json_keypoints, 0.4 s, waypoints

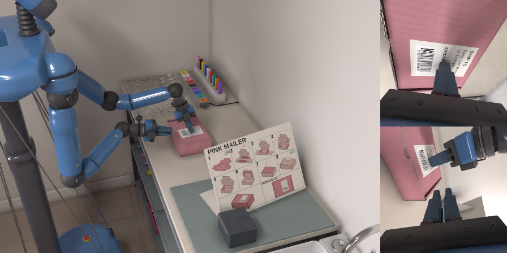R 533 -104 141, 96 -13 -25, 25 -3 97, 10. L 662 -70 89, 23 -23 -94, 96 -7 26, 0. Base. Camera -75 -1662 1238, 35 76 -54, 90 -43 -2
{"right": {"points": [418.4, -88.3, 171.8, 529.5, -103.8, 126.6, 537.2, -104.8, 155.9]}, "left": {"points": [633.8, -42.2, 202.5, 671.3, -71.0, 91.8, 652.0, -69.5, 86.7]}, "base": [0.0, 0.0, 0.000]}

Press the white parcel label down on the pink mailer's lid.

{"right": {"points": [419.8, -88.8, 171.3, 530.8, -104.2, 125.8, 538.5, -105.2, 155.1]}, "left": {"points": [622.4, -40.5, 214.6, 659.4, -69.3, 103.7, 640.1, -67.8, 98.6]}, "base": [0.1, 0.0, 0.000]}
